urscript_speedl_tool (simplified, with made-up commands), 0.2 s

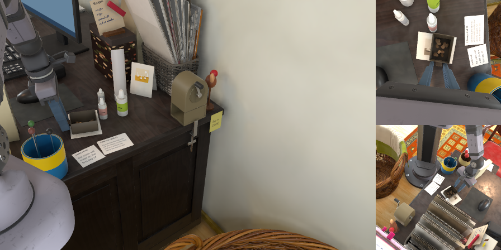R -337 665 840, 16 98 6, 32 1 -95, 31. Camera 694, 3 61 79, 100 -5 0

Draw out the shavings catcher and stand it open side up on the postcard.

speedl(in_tool([0.000, 0.000, 0.000, 0.00, 0.00, 0.00]), a=5)
rq_move(168)
